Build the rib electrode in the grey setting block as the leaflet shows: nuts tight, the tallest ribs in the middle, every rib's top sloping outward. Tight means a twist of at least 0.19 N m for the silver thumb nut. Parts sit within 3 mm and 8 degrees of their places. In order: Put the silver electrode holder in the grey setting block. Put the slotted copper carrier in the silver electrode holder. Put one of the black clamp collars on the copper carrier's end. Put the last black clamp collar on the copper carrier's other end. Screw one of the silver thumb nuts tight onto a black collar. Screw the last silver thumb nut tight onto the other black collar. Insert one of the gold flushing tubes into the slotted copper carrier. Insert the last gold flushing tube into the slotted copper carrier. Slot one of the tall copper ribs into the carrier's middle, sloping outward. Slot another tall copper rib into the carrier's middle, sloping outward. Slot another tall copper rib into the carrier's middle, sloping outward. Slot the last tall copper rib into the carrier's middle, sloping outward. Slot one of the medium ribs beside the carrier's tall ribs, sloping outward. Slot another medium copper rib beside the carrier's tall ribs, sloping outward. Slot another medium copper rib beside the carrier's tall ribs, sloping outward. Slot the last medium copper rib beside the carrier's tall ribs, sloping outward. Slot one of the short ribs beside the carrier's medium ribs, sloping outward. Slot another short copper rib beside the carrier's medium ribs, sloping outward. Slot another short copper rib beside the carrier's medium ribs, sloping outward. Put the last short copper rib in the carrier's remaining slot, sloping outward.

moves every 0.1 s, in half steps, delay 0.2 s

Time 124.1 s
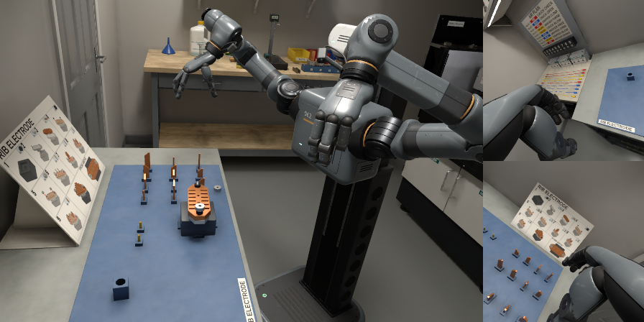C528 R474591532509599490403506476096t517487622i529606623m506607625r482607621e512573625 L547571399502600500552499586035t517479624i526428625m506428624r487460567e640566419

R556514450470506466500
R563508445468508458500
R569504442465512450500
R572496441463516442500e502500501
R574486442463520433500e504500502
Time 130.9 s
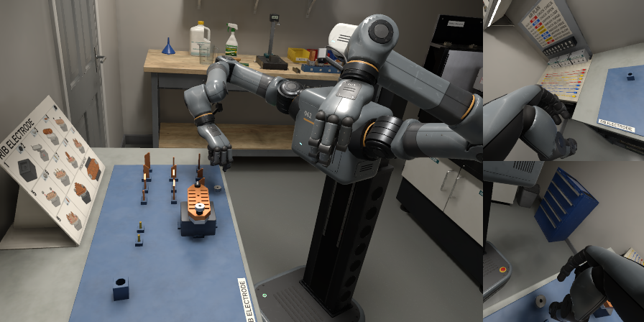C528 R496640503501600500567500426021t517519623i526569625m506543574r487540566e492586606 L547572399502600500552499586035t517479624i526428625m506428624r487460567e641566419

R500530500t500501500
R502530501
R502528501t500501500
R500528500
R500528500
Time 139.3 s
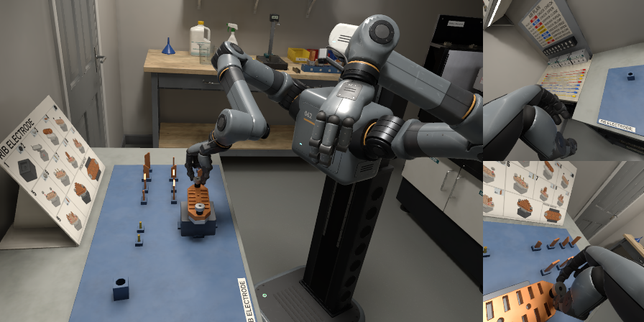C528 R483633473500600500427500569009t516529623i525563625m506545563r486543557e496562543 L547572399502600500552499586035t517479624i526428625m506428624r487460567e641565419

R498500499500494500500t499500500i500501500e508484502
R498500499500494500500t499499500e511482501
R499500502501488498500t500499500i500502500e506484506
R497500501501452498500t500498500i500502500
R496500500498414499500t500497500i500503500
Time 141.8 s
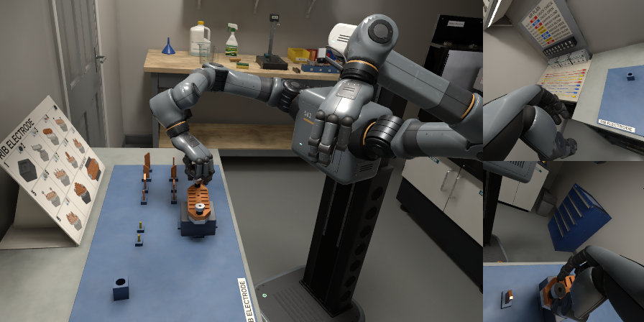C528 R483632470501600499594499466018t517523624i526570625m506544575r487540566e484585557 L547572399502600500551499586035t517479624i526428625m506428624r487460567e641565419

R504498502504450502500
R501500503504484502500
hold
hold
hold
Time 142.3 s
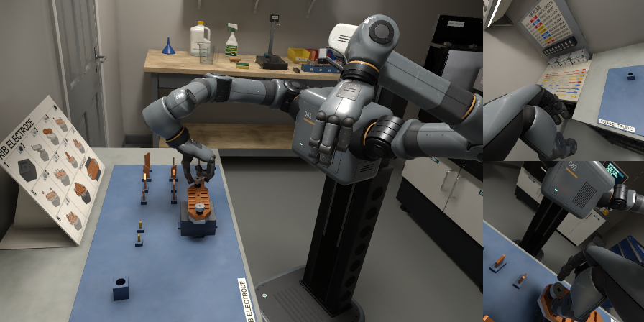C528 R484632471501600499598499518018t517523624i526570625m506544575r487540566e487587545 L547572399502600500552499586035t517479624i526428625m506428624r487460567e641565419

R501500498502502501500t500502500i500498500
R500500500500504500500t500505500i499495500
R499498502500506500500t500505500i499495500
R499498502500506500500t500499500i499494500
R500500500500506500500t500499500i499494500e500492504
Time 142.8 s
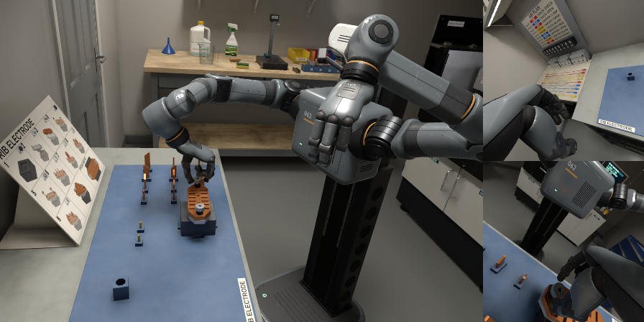C528 R483632471501600500599499515014t516525624i525566625m506544575r487540566e487587546 L547572399502600500552499586035t517479624i526428625m506428624r487460567e641565419

R500500500500512500500i500494500
R498500499499548502500t501503499i500497499
R496500498499586502500t501508499i500494498m500500498r500500499e479490582
R495500502500604500500t501511498i499492497m500500497r500500497
R495498502498608499500t501511498i499490497e490474604
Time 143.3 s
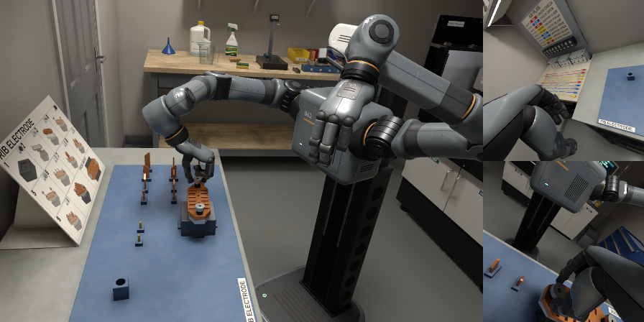C528 R483633470500600500599500490012t517525624i525561625m506544575r487540566e485585555 L547572399502600500551499586035t517479624i526428625m506428624r487460567e641565419

R496498500498608499500t502509498i499490496m500500497r500500497
R497498501498608499500m500500497r500500497e511454590
R496498503498604499500m500500497
R496498503497598501500t503509498m500500497r500500497e533416549
R499498502497586501500e544394519
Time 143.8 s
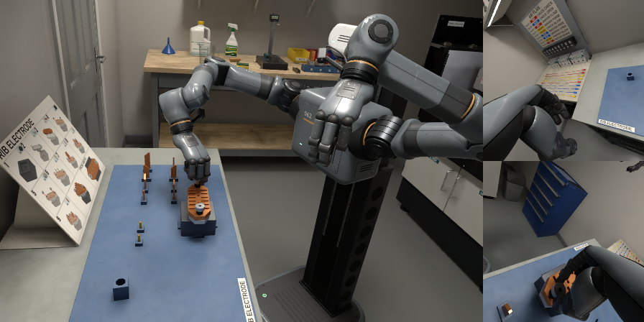C528 R482633471500600501537501407009t515527623i525561625m506544570r487540561e486575579 L547572399502600500552499586035t517479624i526428625m506428624r487460567e641565419

R501498503497576501500m500500497r500501497e544406503
R501498503500572500500
R501498503500572500500m500500497r500501498e527452487
R501498503499574502500
R501498503499578502500
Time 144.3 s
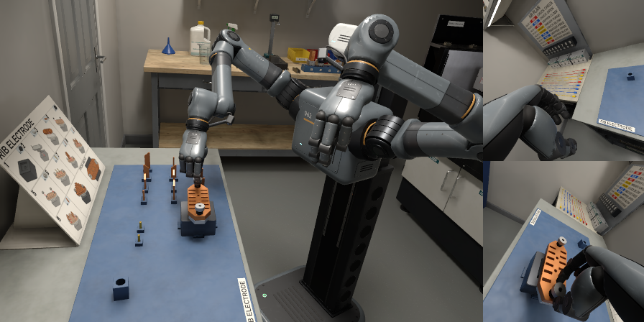C528 R481633471501600501472501404010t515527623i525561624m506544566r487541558e495555580 L547572399502600500552499586035t517479624i526428625m506428624r487460567e641565419

R501498503499588502500t504509498m500501498r500501499e512478456
R502498501499600502500
R504498502501606503500e523472415
R504498502502608501500
R504498500502608501500e528486400
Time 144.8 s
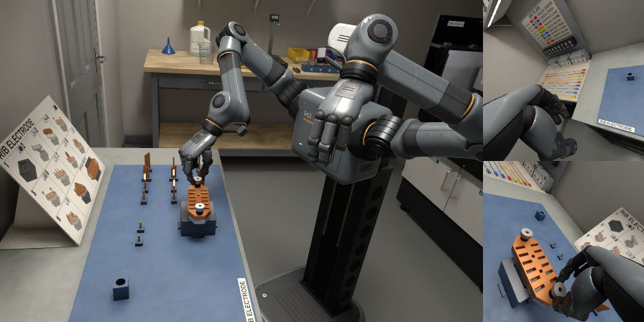C528 R481633472501600499411501455010t515527623i525561624m506545563r486542557e499549567 L547571400502600500552499586035t517479624i526428625m506428624r487460567e641565419

R504498500502610501500
R505496498504610502500
R504498497504606502500e526520412
R504498497502572501500
R504496497502530501500
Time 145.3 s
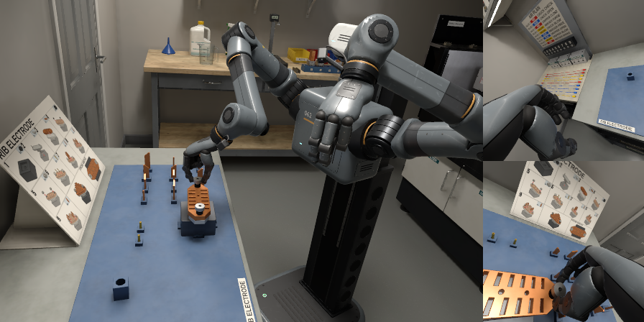C528 R482633473501600499419501559010t515527623i525561624m506545563r486542557e505549543 L547572399502600500551499586035t517479624i526428625m506428624r487460567e641565419

hold
hold
R501498498
hold
R501498498499498502500t502505499i499494498
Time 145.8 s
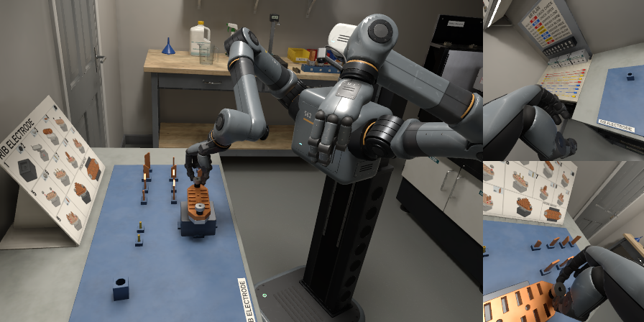C528 R482633473500600500428500569010t516527623i525561624m506545563r486542557e506550539 L547571399502600500552499586035t517479624i526428625m506428624r487460567e641565419

R501498498499496502500t500501500i500499500
R498498499500494500500t500499500i500501500
R498498499500494500500t500498500i500501500
R498498499500478500500t500498500i500502500
R497500501500440500500t500497500i500502500
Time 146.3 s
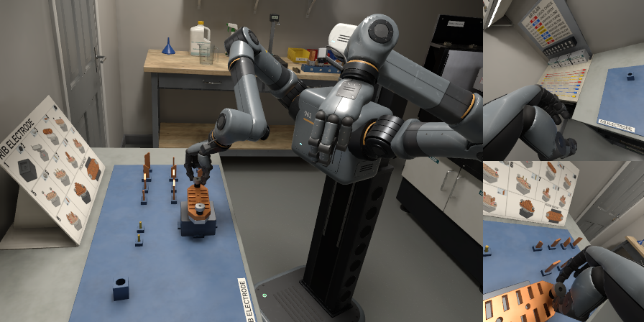C528 R482633473500600500425500566012t515526623i525563625m506545563r486542557e506550540 L547572399502600500552499586035t517479624i526428625m506428624r487460567e641565419

R497500501500408500500i500503500e482480572
R497500501500394500500t501499500i501504500m500499503r500499502
R497500501498392499500m500500506r500499505e475496595
R498502499498392499500i500503500m500500506r500498506
R498500499498392499500m500500506r500499506
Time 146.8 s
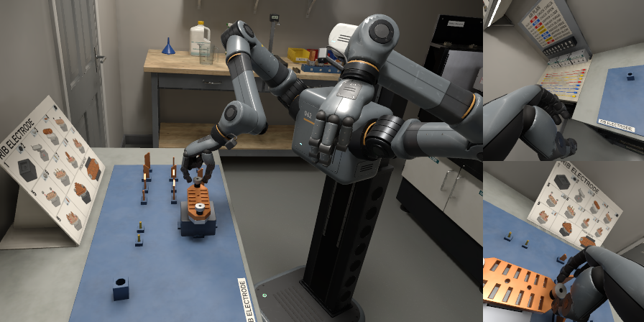C528 R481633472500600500401500483017t516523623i525568625m506545567r487541560e501547558 L547571399502600500552499586035t517479624i526428625m506428624r487460567e641565419

R498502499501392498500m500500505r500499505e478526588
R498500499500396500500m500499505r500500504
R499500497498408499500e493518548
R499500497498418499500
R499500497498424499500m500500501
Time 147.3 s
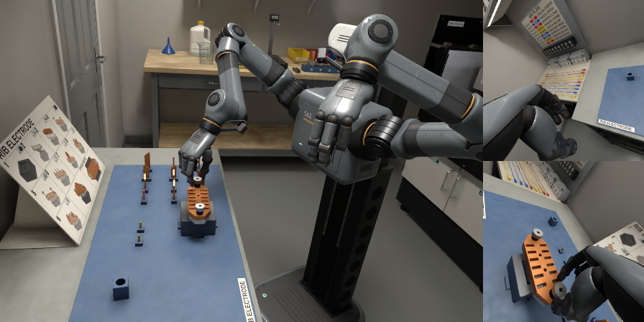C528 R481633472500600501448501415017t516523623i526569625m506544574r487540566e496553578 L547571399502600500552499586035t517479624i526428625m506428624r487460567e641565419

R499500497498428499500e475544514
R499500497500430500500e459572512
R500502500501426498500e453596503
R501500498501414498500t501500500e457602484
R504500497501402498500
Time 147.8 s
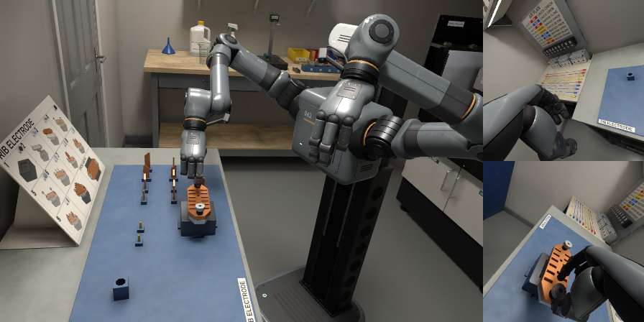C528 R482632471500600500514500401017t516523623i526570625m506544575r487540567e489567581 L547571399502600500552499586035t517479624i526428625m506428624r487460567e641565419

R504500497500396500500
R505500498500392500500
R506500501501390498500e499536400
R506502501503390499500
R504502500502392501500e521508391
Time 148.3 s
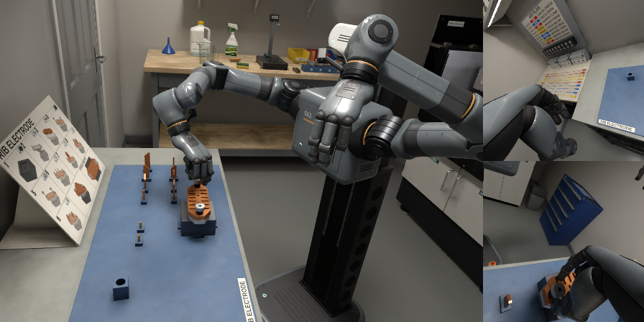C528 R483632471500600499589499454017t517523623i526570625m506544575r487540567e483584563 L547572399502600500551499586035t517479624i526428625m506428624r487460567e641565419

R504502502502404501500
R504498502504444502500
hold
hold
hold
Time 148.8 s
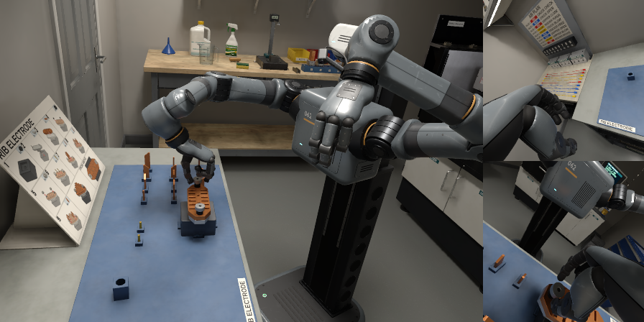C528 R484632471501600500598499517018t517523623i526570625m506544575r487540567e487586546 L547572399502600500552499586035t517479624i526428625m506428624r487460567e641565419

hold
Ri500499500
R498500499500502500500t500504500i500495500
R497500501500504500500
R499500502500506500500t500504500i500495500e500490504
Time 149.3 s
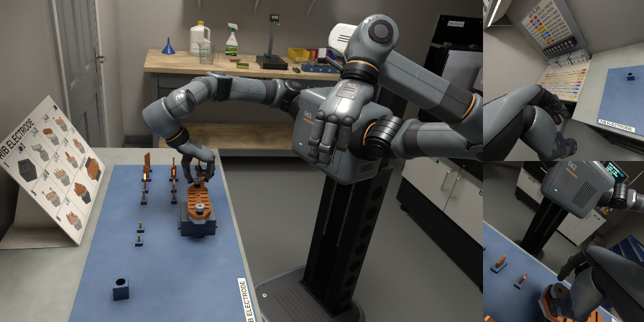C528 R483633471500600500599500516015t517524623i525567625m506544575r487540567e487586545 L547572399502600500552499586035t517479624i526428625m506428624r487460567e641565419

R500500500500506500500t500499500i500495500e501492507
R500498500500512500500t500498500i500495500
R500500500500548500500t500501500i500499500
R498500499499586502500t500505499i500496498m500500499r500500499e479486582
R495500502500604500500t501510498i500493497m500500497r500500497
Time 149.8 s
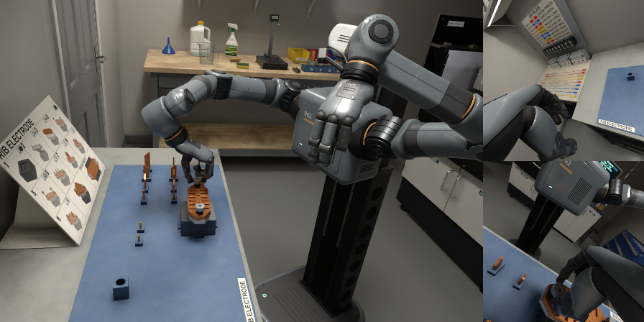C528 R483633470500600500600500498013t517524624i525562625m506544575r487540567e486585550 L547572399502600500552499586035t517479624i526428625m506428624r487460567e641565419

R495498502498608499500t501511498i499490497e491474606
R496498503498608499500t502509498m500500497r500500497
R497498501498608499500i499490497m500500497r500500497e513450591
R497498501498600499500m500500497r500500497
R498498504499592502500t503509498m500500497r500500497e527436548
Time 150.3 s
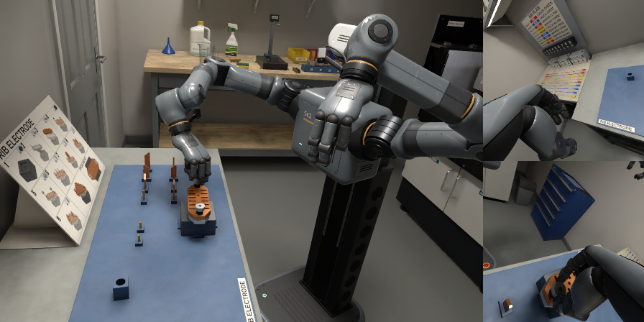C528 R482633470500600501546501411010t515527623i525561625m506544570r487540562e485576575 L547572399502600500552499586035t517479624i526428625m506428624r487460567e641565419

R498498504499584502500m500500497r500500497e532430530
R499498502497578501500
R501498503497576501500m500500497r500501498
R501498503498576499500e522458493
R501498503500578500500
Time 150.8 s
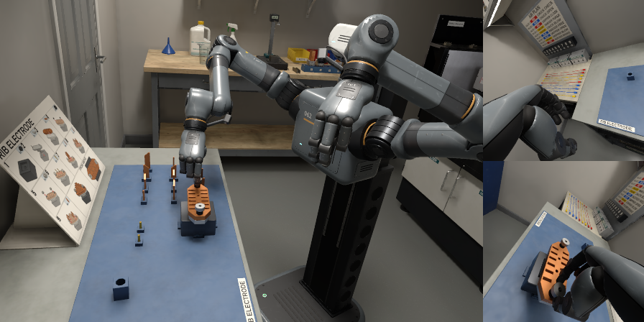C528 R481633471501600501479501402010t515527623i525561625m506544567r487541558e492561582 L547572399502600500552499586035t517479624i526428625m506428624r487460567e641565419

R501498503501582503500t503509498m500501498r500501499
R501498503501590503500e506480454
R502498501499600502500
R504498502499608502500e516474414
R504498502502610501500
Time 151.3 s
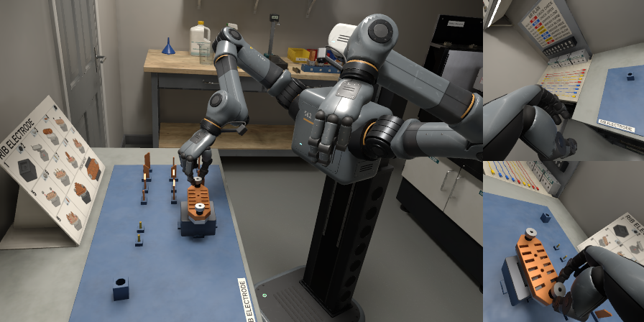C528 R481633472501600500415501447010t516527623i525561625m506545564r487542557e494554573 L547571400502600500552499586035t517479624i526428625m506428624r487460567e641565419

R503498499502608501500e526486399
R503498499502608501500
R504498500504608502500t504510498r500501499
R505498498504602502500e525514414
R504498497502568501500
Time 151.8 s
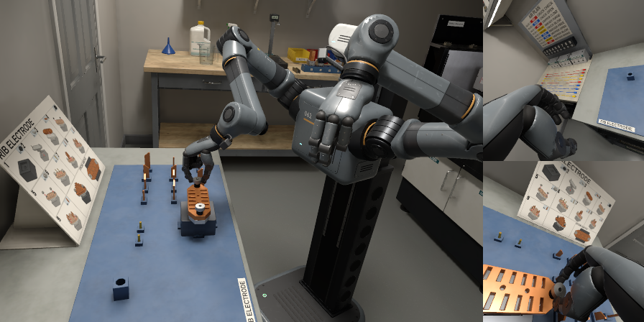C528 R482633473501600499410501544010t515526623i525561624m506545564r486542557e500553548 L547571399502600500552499586035t517479624i526428625m506428624r487460567e641565419

hold
R503498499500506500500
hold
R501498498
hold
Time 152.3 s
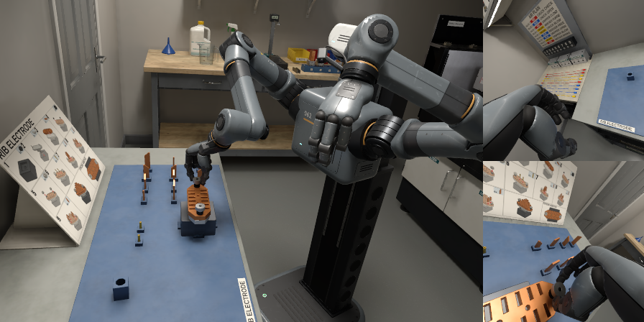C528 R482633473500600499428501569010t516527623i525562625m506545564r486543556e502554541 L547571400502600500552499586035t517479624i526428625m506428624r487460567e641565419

hold
R500498500500496500500t502505499i499494498
R498498499500494500500t500501500i500499500
R498498499500494500500t500499500i500501500
R500500500500488500500t500498500i500502500
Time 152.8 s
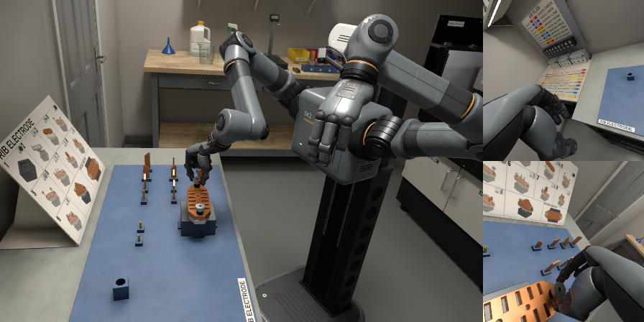C528 R482633473500600499426500567011t516526623i525562625m506545564r486543556e502554542 L547571399502600500552499586035t517479624i526428625m506428624r487460567e641565419

R498500499500452500500t500498500i500502500
R496500500500414500500t500497500i500502500e484484564
R497500501500396500500i500503500
R497498501500392500500t501499500i501504500m500499503r500499503
R498500499498392499500m500500506r500498506e474508600
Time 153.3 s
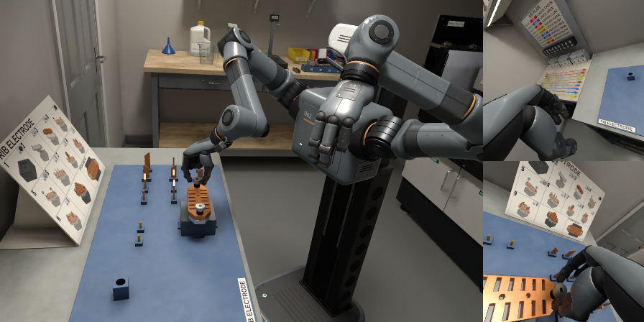C528 R482633472500600500402500519016t516523623i525566625m506545564r486543556e499552553 L547572399502600500552499586035t517479624i526428625m506428624r487460567e641565419

R499502497498390499500i500503500m500500506r500497507
R499502497498390499500m500500506r500498506e484522591
R498500499498394499500m500500505r500499505
R498500499498404499500m500499504r500500503
R499500497498414499500
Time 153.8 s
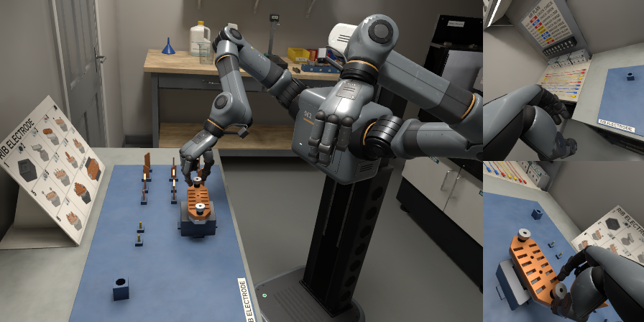C528 R481633472500600501431501427018t517523623i526570625m506544572r487540565e494556577 L547572399502600500552499586035t517479624i526428625m506428624r487460567e641565419

R499500497498420499500
R499498497500426500500m500500501
R499500497500430500500e477548501
R502500496501428498500e462582498
R501502498501416498500e458604485
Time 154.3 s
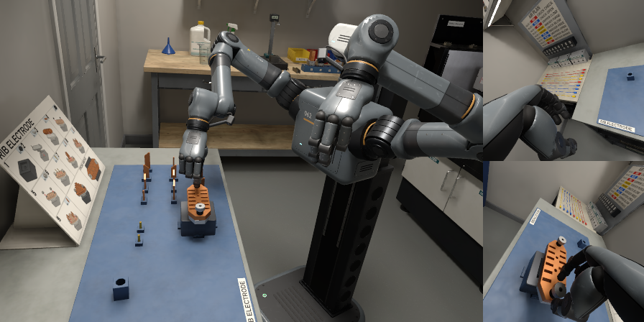C528 R481633471500600500498500400017t517523623i526570625m506544575r487540566e491563582 L547572399502600500552499586035t517479624i526428625m506428624r487460567e641565419

R503500499500404500500
R503500499500398500500
R505498498501394498500
R507500499501392498500
R504502500502390501500
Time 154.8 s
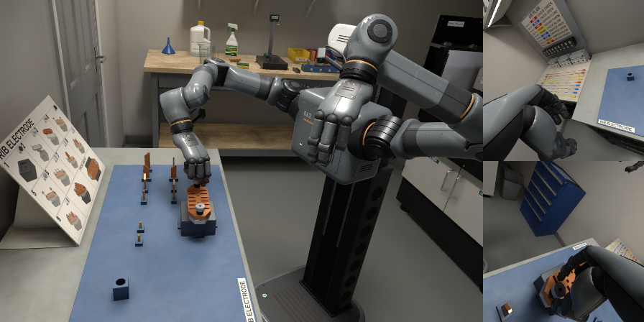C528 R482632470500600500575500434017t517523623i526570625m506544575r487540566e483583570 L547571399502600500552499586035t517479624i526428625m506428624r487460567e641565419

R504502502502392501500e519504390
R505500503502398501500
R504498502504436502500
R501500503504476502500
hold
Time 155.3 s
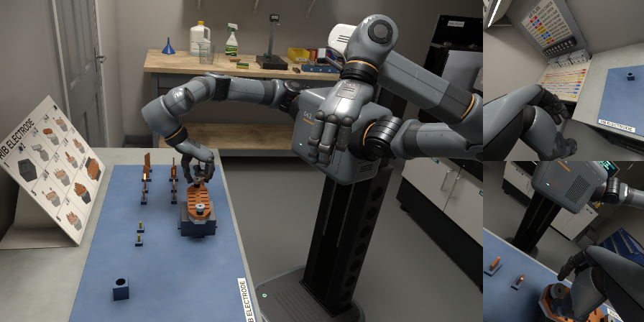C528 R484633470501600499599499517018t517523623i526570625m506544575r487540566e487587546 L547572399502600500551499586035t517479624i526428625m506428624r487460567e641565419

hold
hold
hold
R499500497502502501500t500505500i499495500
R498500499502504501500
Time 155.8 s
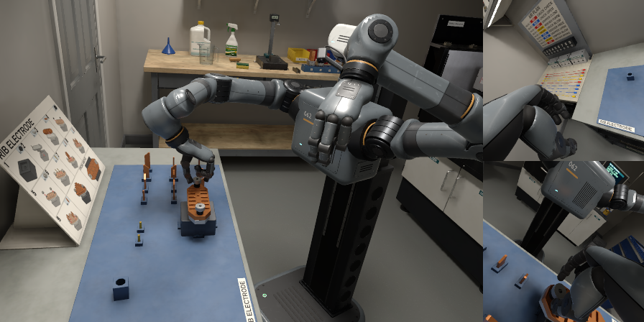C528 R483633471500600500598500518018t517523623i526570625m506544575r487540566e487587546 L547572399502600500552499586035t517479624i526428625m506428624r487460567e641565419

R497500501500504500500i500495500
R499500502500506500500t500498500i499494500
R502500501500506500500
R500500500500512500500i499494500
R498500499500548500500t501504500i500497499e487492545
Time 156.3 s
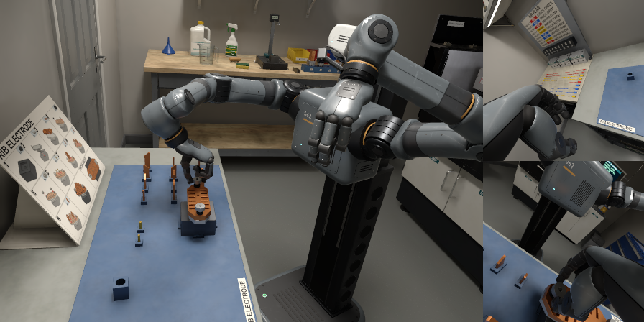C528 R483633471500600500599500513013t517524624i525562625m506544575r487540566e487587546 L547572399502600500552499586035t517479624i526428625m506428624r487460567e641565419

R496500498500586500500t501509498i500493497m500500498r500500498
R493500501500604500500t501513498i499490496m500500497r500500497e482480602
R495500502497608501500
R496498500497608501500i499489496m500500497r500500497e500464602
R497498501498608499500t502509498m500500497r500500497
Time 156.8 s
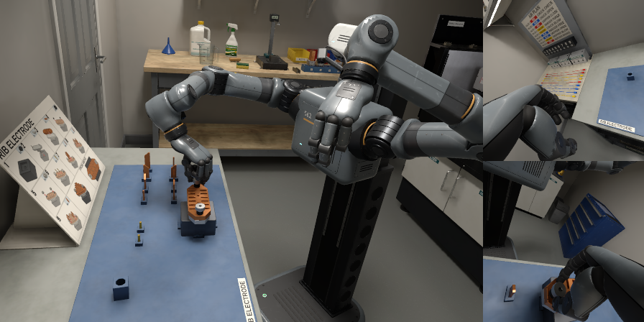C528 R482633470500600501583501444009t516527623i525561625m506544572r487540564e483583566 L547572399502600500552499586035t517479624i526428625m506428624r487460567e641565419

R496498503498604499500t503509498m500500497e520442574
R497500501497598501500i499490497m500500497r500500497e531418548
R497500501497588501500e543398521
R499498502498578499500m500500497r500501497e543408505
R499498502498574499500
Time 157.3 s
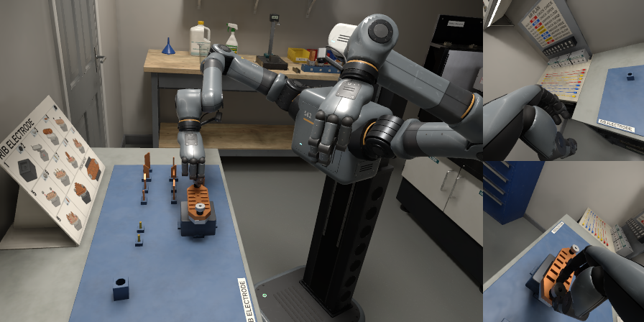C528 R481633471500600501505501400010t516526624i525561625m506544568r487540559e490565581 L547571400502600500552499586035t517479624i526428625m506428624r487460567e641565419

R501498503499574502500m500500497e525454491
R501498503499574502500r500501499
R501500503499578502500e510478472
R501500503500588500500m500501498r500501499
R501500503502600501500e515474433
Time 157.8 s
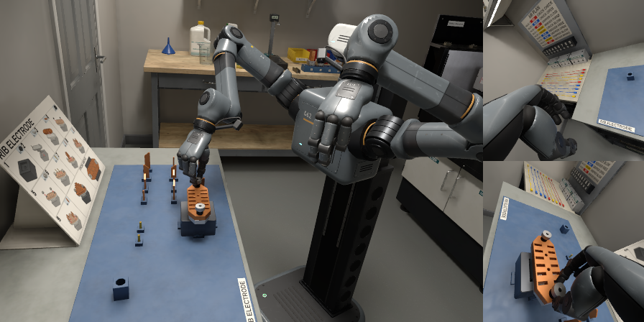C528 R481633472501600500433501426010t516527623i525561625m506544564r487542557e496553578 L547571399502600500552499586035t517479624i526428625m506428624r487460567e641565419

R503498504502608501500
R504498502501610503500e526478403
R504500502502608501500
R504498500504608502500
R504498500504608502500t504510498r500501500e528510404
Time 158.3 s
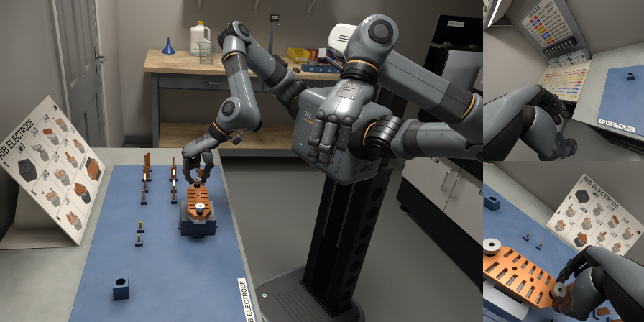C528 R481633473501600498401501515010t515526623i525561625m506545563r486542557e501548557 L547571399502600500552499586035t517479624i526428625m506428624r487460567e641565419

R505500498502604501500
R505498498503568499500
R503498499503526499500
hold
hold
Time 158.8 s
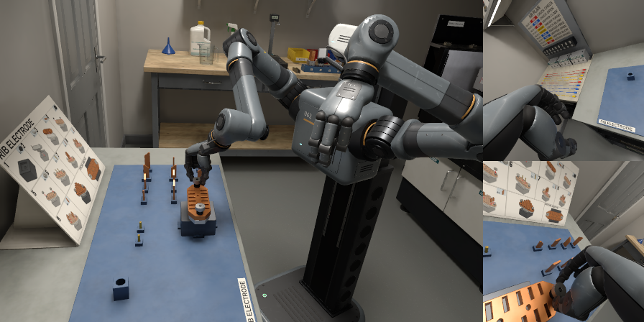C528 R482633473500600499428501569010t516527623i525561625m506545563r486543556e505552540 L547572399502600500552499586035t517479624i526428625m506428624r487460567e641565419

Rt504507499i499492498
Rt503504499i499495498m500500501r500499501
Rm500500503r500499502
R499498497t503505499i500494498
Rt502506499i499493498
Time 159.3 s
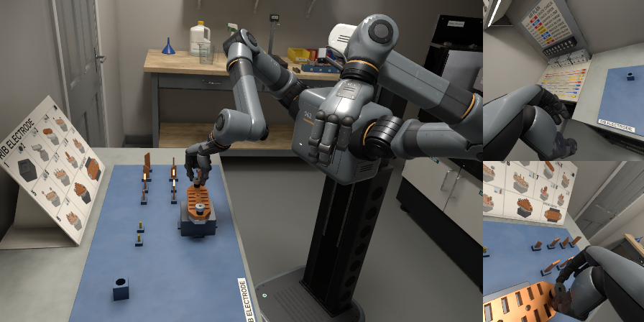C528 R482633473500600500428500569011t517526624i525562625m506545564r487542557e505552540 L547572399502600500552499586035t517479624i526428625m506428624r487460567e641565419

Rt502507499i499492498
Rt503508498i499491497m500500499r500500499
Rt503509498i499490497m500500498
Rt502505499i500494498m500500499
R498498499500496500500t500501500i500499500m500500501r500500501
R498498499500494500500t500499500i500501500r500500501
R500498500500494500500t500498500i500502500
R498500499500474500500t500498500i500502500
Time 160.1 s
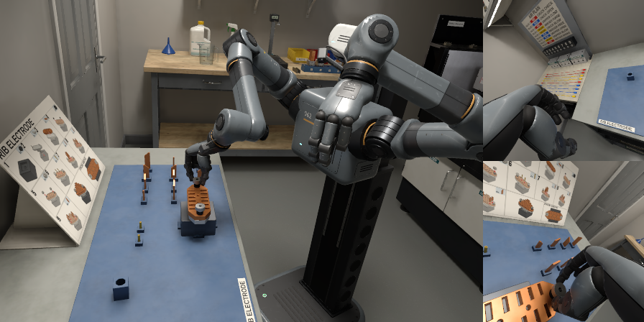C528 R482633473500600500426500567012t516526624i525562625m506545565r487542558e505552540 L547571399502600500552499586035t517479624i526428625m506428624r487460567e641565419

R496500498498436499500t500497500i500503500e491480547
R497500501498406499500t501497500i501506500m500499503r500499503
R498500504500394500500t501499500m500499505r500499505
R497500501500392500500m500499507r500499505e475498595
R496500498498390499500r500499505
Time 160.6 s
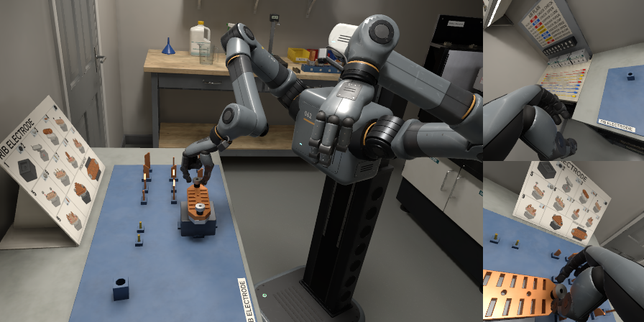C528 R481633472500600500401500512018t517522624i525569625m506544568r487541561e501549554 L547572399502600500551499586035t517479624i526428625m506428624r487460567e641565419

R499500497498390499500m500500504e475518598
R501502498498392499500
R499500497498398499500r500500501e487524568
R498500499498410499500
R499498497498420499500
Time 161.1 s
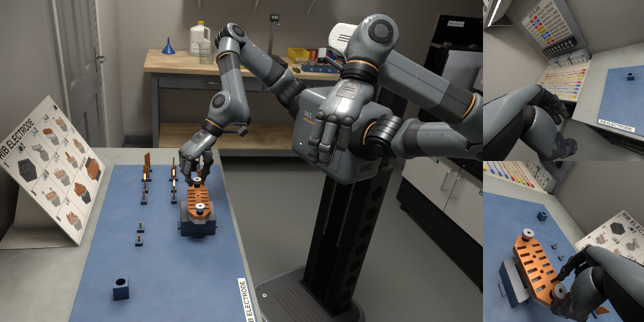C528 R481633472500600501436501423018t517523624i526570625m506544574r487540566e496553576 L547572399502600500552499586035t517479624i526428625m506428624r487460567e641565419

R500500496498426499500e485530519
R500500496498430499500e473550513
R498502499500432500500e464570508
R498500499500426500500e460588499
R503500499501412498500e458604480
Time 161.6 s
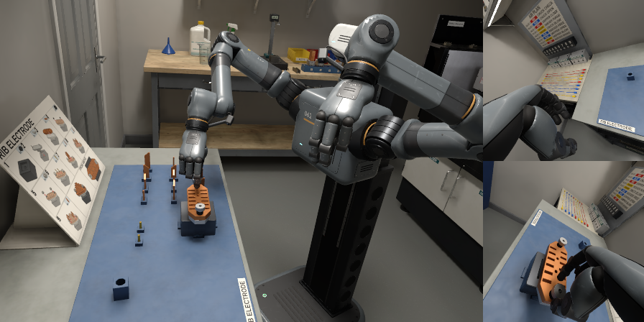C528 R481633471500600500506501400018t517523624i526570625m506544575r487540566e490564582 L547571399502600500552499586035t517479624i526428625m506428624r487460567e641565419

R504500497501402498500
R504502497500396500500
R505500498500392500500
R507500499501392498500
R506500501503392499500e511524390
